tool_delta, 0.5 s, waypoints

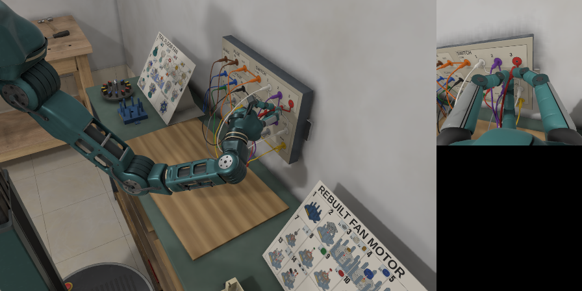R 164 547 831, 69 2 72, 55 63 -55, 6, tips 0 -9 153, 14 8 155, -8 4 153. Base. Camera 1766, 1 63 77, 100 -2 0

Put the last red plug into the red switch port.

R502503522498499500494t500501500i495497497m506496497 B500500500
